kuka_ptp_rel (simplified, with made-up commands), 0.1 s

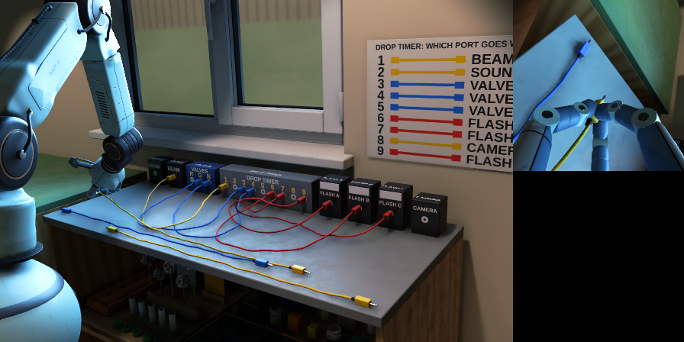R joints -24 39 113 -72 -39 83, 412 380 69, 14 76 -63, 91 15 38, 3, tips 0 -10 146, 3 2 142, -12 10 146. Torso joints 236. Base. Camera -403 -844 484, 76 60 -27, 61 -79 -6

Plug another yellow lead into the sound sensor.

PTP_REL {A1 -0.97, A2 -0.39, A3 0.00, A4 5.74, A5 1.34, A6 -1.55}
GRIP(0.0)
